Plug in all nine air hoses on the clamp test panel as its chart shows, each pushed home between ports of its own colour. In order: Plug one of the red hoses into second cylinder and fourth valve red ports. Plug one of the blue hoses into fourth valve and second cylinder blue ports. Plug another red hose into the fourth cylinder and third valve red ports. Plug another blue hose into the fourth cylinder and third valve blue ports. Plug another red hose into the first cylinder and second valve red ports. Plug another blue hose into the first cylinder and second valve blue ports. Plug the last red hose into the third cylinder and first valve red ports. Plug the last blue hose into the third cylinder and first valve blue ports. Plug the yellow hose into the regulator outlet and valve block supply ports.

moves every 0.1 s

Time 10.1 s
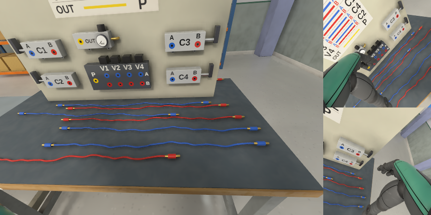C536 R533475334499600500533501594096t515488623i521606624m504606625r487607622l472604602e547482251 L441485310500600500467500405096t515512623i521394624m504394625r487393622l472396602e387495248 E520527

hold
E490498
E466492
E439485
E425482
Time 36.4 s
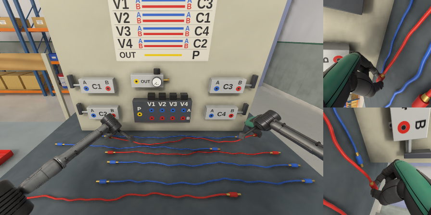C527 R618610386560579511485498599001t514536624i515559626m507545563r490542556l478541551e606564272 L430616389441579513480501402001t514464624i515440626m506456563r490458556l478459551e416577282 E500522

R468483487499481501500t504528487i505470485 L500484492499518499500t504476490i505526489
R465489489499481501500t505531485i502467482 L501484492499517499500t504472488i506529486r500499500
R463492489499481501500t508534483i505464480 L501484492500517499500t505469485i507532483
R461494490499480500500t509534483i506465480 L501484491500518499500t505466483i507535481
R461494491499480500500e506494494 L501485490499518499500t506464481i508536479
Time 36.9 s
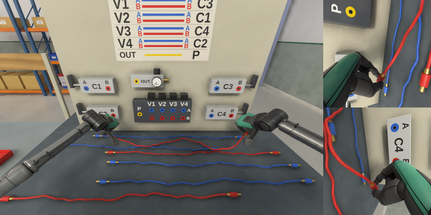C527 R600603380553580530452499588000t511537623i517559626m507545562r490543555l478542551e613562264 L431608385448580531450501414001t514464624i516441626m506455562r490457556l478458550e403575275 E500522

R460493491499481501500t510534482 L502486490499518499500i508536480
R461493491499481501500 L503486490499518499500
R461493491499481501500t509532484i506468483 L503486490499518499500
R462492491499481501500t509533483 L503486490499517499500
R462492491499481501500t509534482i507466481 L504488489499517499500
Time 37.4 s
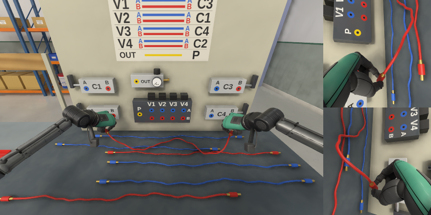C527 R577599375538580547422500563001t513536623i516559626m507545562r490543555l478542551e614560263 L434600380463581546422500437000t515463624i516441626m506455562r490457556l478458550e395571270 E500522

R462492491499481501500 L505489488498518500500
R462491491499481501500t508532484i506468483 L505489488498518500500
R462491490499481500500t507533483i507467482 L504489489499518499500
R462492490499481500500t506534482i507466481 L503489488499518499500
R462494491499481501500 L503489488498518499500
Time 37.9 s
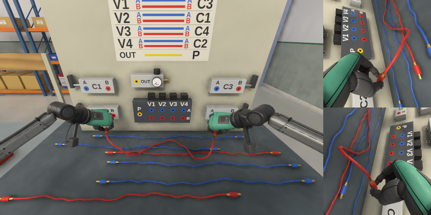C527 R558595371522581555407501536001t517536624i516559625m507545562r490543555l478542551e612560266 L436595375478582553407500463000t515463624i516441626m506455562r490457556l478458550e390568267 E500522

R461495493499481501500e490500513 L504489489498518499500
R462496497499481500500 L505490491499517499500
R465499504499485500500 L504493499499516499500
R470503511499490501500 L503497507499513499500t505468484i507534482
R481506516500495501500 L503502512499508500500t504471487i506531485
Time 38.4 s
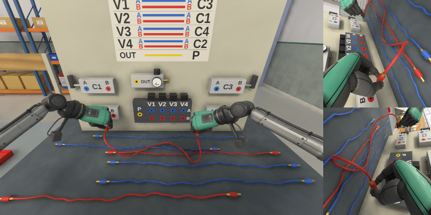C527 R536594371502582558400500504001t517536624i516559625m507545562r490543555l478542551e604562275 L439590372497583556400500495001t515463624i516441626m506455562r490457556l478458550e392567270 E500522

R491506515t504531485i506468484 L502504513499504500500t503478491i504523490m500500499r500499499l500499500
R498504509500500500500t504534482i507465481 L501503508t502483494i503518493
Rt504532484i507468483 Lm501500500
Rt503524490i505475489 L500499499t503484494i500519492m500500501
Rt502516494i503483493m500500499l500500499
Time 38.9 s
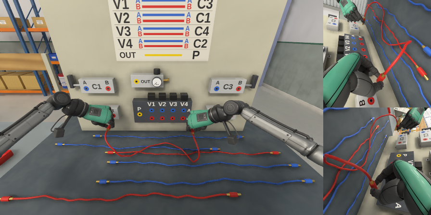C527 R534596375501582557400500502001t516536624i516559626m507545562r490543555l478542551e600563278 L440591375499583555400500498001t514464624i516440626m507455562r490456555l478457550e396567273 E500522

hold
R500500500t502516494m500500501l501500500
Rm500500501l501500501 B501500500
B507503499
B515507498
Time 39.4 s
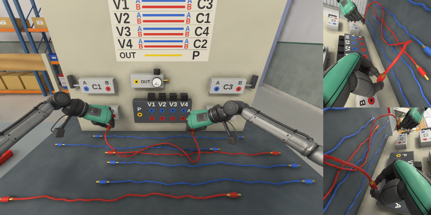C527 R534595375501582558400500502002t516536624i516559625m507545562r490543556l478542550e600563279 L440591376499583556400500498002t515465624i516441626m506455562r490456555l478457550e395567274 E500522

B522510498
B526511498
B525511498
B520509498
B511505499
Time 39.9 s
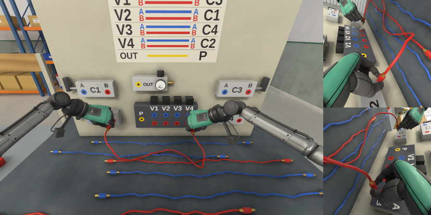C527 R534596374501582557400500502002t516535624i516559625m507545562r489544556l478542551e600563277 L440592375499583555400500498002t515465624i516441626m506455562r490456555l478457550e396567272 E500522

hold
hold
Lt503482494i503518494r500501500l501501501
Rt501517494i503483494
hold
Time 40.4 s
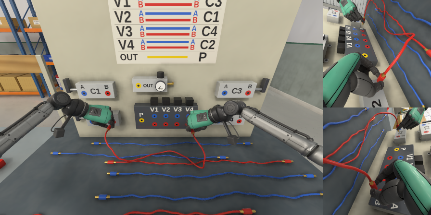C527 R534595375501582558400500502002t516535624i516559625m507545562r489544556l478542551e600563279 L440591376499583556400500498002t515464624i517440626m506455562r490457555l478458551e395567274 E500522

hold
hold
hold
R498502504 L498502503
R495505510500499500500 L496505507
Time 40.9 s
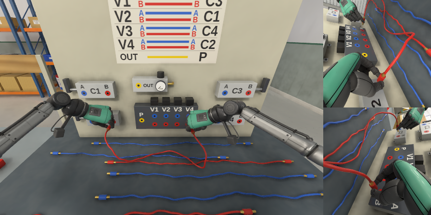C527 R534596376501582558400500502002t514536624i516559626m507545562r489544556l478542551e599563279 L440592376499583556400500498001t516464624i517440627m506455562r490457556l478458551e396567274 E500522

R496505512 L497505509500499500500
R499502510 L498503508
R500500505 L500501505
hold
hold
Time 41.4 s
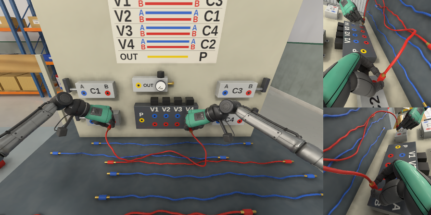C527 R533597379501582557400500501002t514536624i516559626m507545562r489544556l478542551e596563281 L439593379499583555400500497001t516464624i517440627m506455562r490457556l478458551e398567275 E500522

hold
hold
hold
Rt504517494
hold
hold
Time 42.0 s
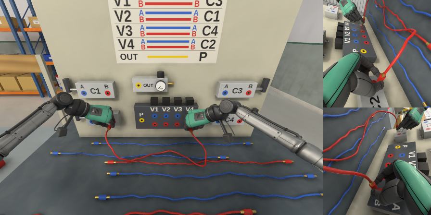C527 R533597379501582558400500501002t514536624i516559626m507545562r489544556l478542551e596563281 L439593379499583556400500497001t516464624i517440627m506455562r490457556l478458551e398567275 E500522

hold
hold
hold
R498497503502502501500 L502498504502500501500
R497494506503503501500 L505497508504500501500
R497495507502503501500 L504497509
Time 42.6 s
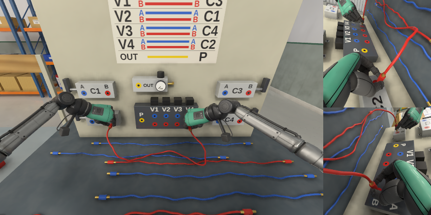C527 R532596381501581559400499503002t514536624i516559626m507545562r489544556l478542551e595563282 L440593381498582558400499497001t516464624i517440627m506455562r490457556l478458551e399567276 E500522

R499498506 L502499507502500500500
R500500505 L501499505
R500500505t505517494 L500500504t504483493i501519492
hold
L500500502t503481493i502520492
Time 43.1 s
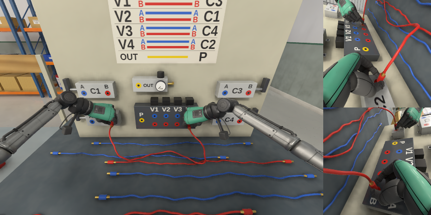C527 R532596384502580560400498505002t515535624i516559626m507545562r489544556l478542551e593563283 L440592384498581559400500497001t517464624i515441626m506455562r490457556l478458551e401567278 E500522

Lt503477491i505523490
Lt502474489i505527488
Lt502470486i506530485
Lt503468484i507533483
Lt503466483i507535481
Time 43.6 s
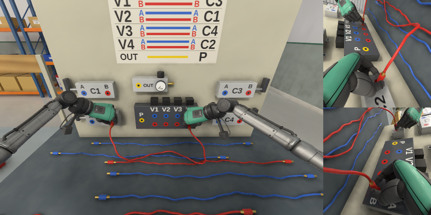C527 R532596384502580560400498505002t516535624i516559626m507545562r489544556l478542551e593563283 L440592384498581559400500497001t517463624i516441626m506455562r490457556l478458551e401567278 E500522

Lt503465482i507536480
hold
hold
R500499502 L499500502
R500499503 L499500503
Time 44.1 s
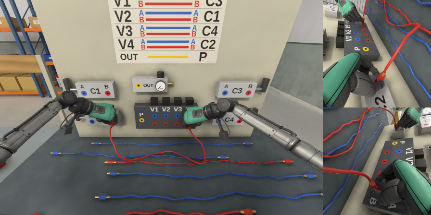C527 R532596384502580560400498505002t516535624i516559626m507545562r489544556l478542551e593563283 L440592384498581559400500497000t517463624i516441626m506455562r490457556l478458551e401567278 E500522

R500500503
Rt503519493i502481493
Rt503522491i503478491
Rt504526489i505474488
Rt505529487i506471486
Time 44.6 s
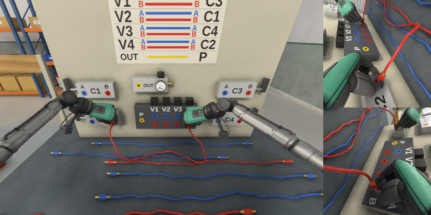C527 R531596384501580560400498505001t516536624i516559626m507545562r489544556l478542551e593563284 L440592384498581559400500497000t517463624i516441626m506455562r490457556l478458551e401567279 E500522

Rt505532484i507468483 L499500498
Rt505535482i507465481 L499500492
L499501491
Lt501472487i506530485r500499500
Ri507465481 Lt499480492i504522491m500500499r500499499l500499499
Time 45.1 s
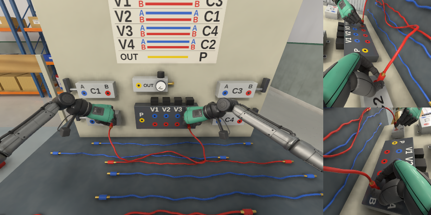C527 R532596384502580560400498505001t516537624i516559626m507545562r489544556l478542551e593563284 L440592382498580559400499497001t517463624i516441626m506455562r490457556l478458551e399568276 E500522

R501500501 Lt499484494i503519493
hold
Lt504484495m500500501
hold
L499499500499498500500
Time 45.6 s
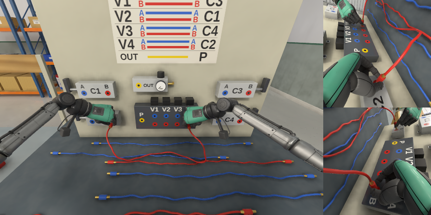C527 R532596384502580560400498505001t515537624i516559626m507545562r489544556l478542551e593563283 L440592382498581559400500497002t514464624i516441626m506455562r490456555l478457550e399568276 E500522

L498499500497495500500
L498499501497495500500
L499500503
L500500505
L501500506
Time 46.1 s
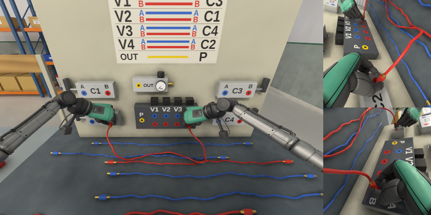C527 R532596384502580560400498505001t515537624i516559626m507545562r489544556l478542551e593563283 L439592383495582556400500492002t515465625i516441626m506455563r490456555l478457550e400567277 E500522

L501499505
Lt502480492r500500501l500501501
Lt501476490i504523490
Lt501473488i505526488
Lt501470486i505530485l501500500
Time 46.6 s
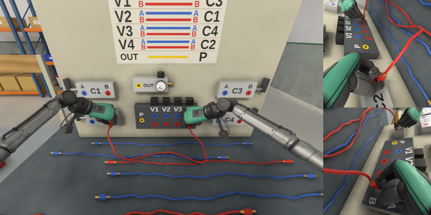C527 R532596384502580560400498505001t515537624i516559626m507545562r489544556l478542551e593563284 L439592384495582556400500492001t517464624i518441626m506455563r490456556l478458551e401566278 E500522

Lt502467483i504533482
Lt503465482i506536480
L499500499t503465481
L499500494
L499501493t503465482
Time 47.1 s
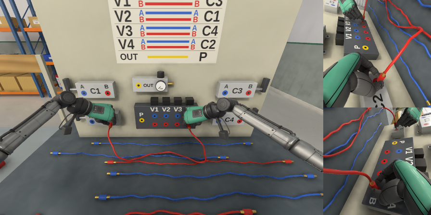C527 R532596384501580560400498505001t515537624i516559625m507545562r489544556l478542551e593563283 L439592382495582557400499492000t515463624i516441626m506455563r490456556l478458551e399567277 E500522

Lt502473487i505529486m500500499r500500499
Lt502480492i504521491l500499499
Lt502483494i503518493
Lt502483494
Lt504483494i498519492l500501501
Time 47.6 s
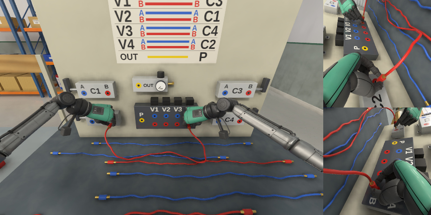C527 R532596384502580560400498505001t515537624i516559626m507545562r489544556l478542551e593563283 L439592381495582557400500492001t513464624i518441626m506455562r490456555l478457550e399567276 E500522

hold
L500499501501500500500i502518493m500500501
L499498502502500500500
L499498503502500500500
L500499505
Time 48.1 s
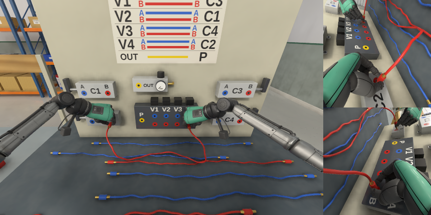C527 R532596384502580560400498505001t515537624i516559626m507545562r489544556l478542551e593563284 L439592382495581558400500492001t515464624i517441626m506455562r490456555l478458551e399567276 E500522

L501499506
L500500505
L500500504t503478492i503521492r499500501
Lt503475489i504525489l501500500
Lt503471487i504528487
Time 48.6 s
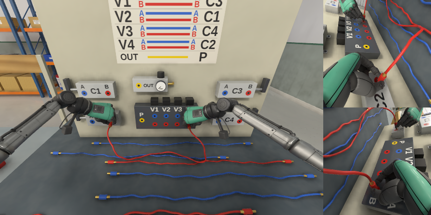C527 R532596384502580560400498505001t515537624i516559626m507545562r489544556l478542551e593563284 L439592384495581558400500492001t517464624i516441626m506455563r489456556l478458551e400567277 E500522

Lt503468485i504531484
Lt503465482i507534481
Lt504464481i508536480
L499500501t503464481i507535480
L499500497
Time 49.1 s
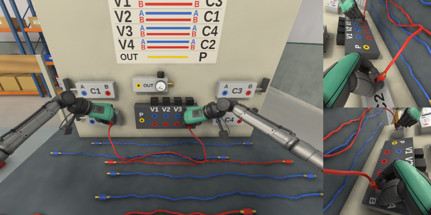C527 R532596384501580560400498505001t515537624i516559626m507545562r489544556l478542551e593563284 L439592383495581558400500492001t516464624i516441626m506455563r489456556l478458551e400567277 E500522

L499500494
Lt504466483i507533482
Lt503473488i505526488m500500499r500500499
Lt501481493i503519493l500499499
Lt501483493i503517493
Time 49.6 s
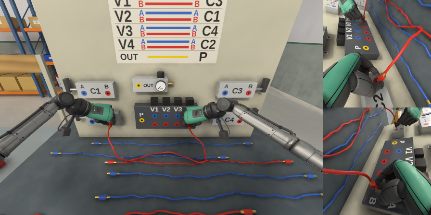C527 R532596384502580560400498505001t515537624i516559625m507545562r489544556l478542551e593563283 L439592382495581559400500492001t516464624i516441626m506455562r490457555l478458550e398567275 E500522

L501501500499503501500i503518493
L504502502496509500500m500500501l500500501
L505502504495511500500
L504501505497507500500
L502500505
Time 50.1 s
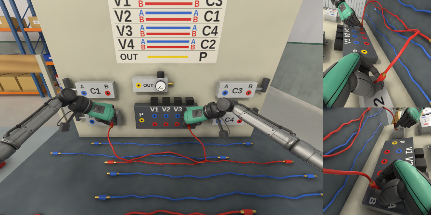C527 R532596384502580560400498505001t515537624i516559625m507545562r489544556l478542551e593563283 L440593383501584555400499503001t516464624i516441626m506455563r490456555l477458551e403566280 E500522

L500500505
L500500505t501480493i504520492
Lt500477491i504523490
L500500504t501473489i505527488
Lt501470486i503530485
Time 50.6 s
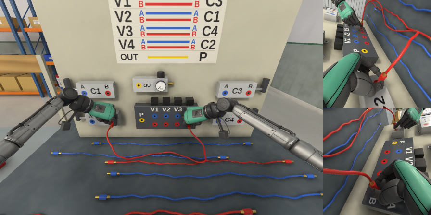C527 R532596384502580560400498505001t515537624i516559626m507545562r489544556l478542551e593563284 L441593384501584554400499504001t517463624i518441626m506455563r490456555l477458551e405565282 E500522

Lt502468484i502533482
Rt505530486i506470485 Lt502466483i506535481
Rt506533483i507467482 Lt502465482i507536480
Rt506534482i507465481 L499499501
L499499497
